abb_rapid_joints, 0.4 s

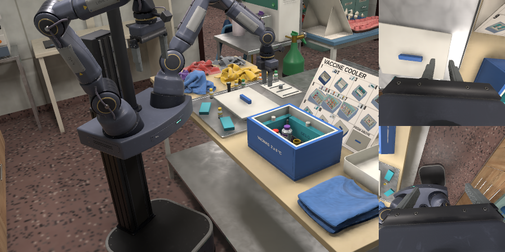R joints -51 -2 -24 85 -19 105 24, 332 -201 504, 0 0 -100, 0 -100 0, 110. L joints 42 24 1 95 -20 49 33, 371 507 160, 0 -1 -100, 89 -46 1, 32. Torso joints 581. Base. Camera 1124 -1027 883, -56 68 -48, 80 59 -10
T_ROB_R: MoveAbsJ [-51.5,-1.5,-24.1,85.3,-19.0,104.9,24.0], vmax, fine, tool0;
T_ROB_R: g_MoveTo 110.0;
T_ROB_L: MoveAbsJ [41.9,24.3,0.9,95.3,-20.0,48.8,33.2], vmax, fine, tool0;
T_ROB_L: g_MoveTo 31.9;
Set_torso [581.3];
Set_base [0.0,0.0,0.0];

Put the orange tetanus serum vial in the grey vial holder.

T_ROB_R: MoveAbsJ [-51.4,-1.5,-24.1,85.3,-19.0,104.8,23.9], vmax, fine, tool0;
T_ROB_L: MoveAbsJ [56.0,27.0,2.4,87.2,-16.2,50.5,17.3], vmax, fine, tool0;
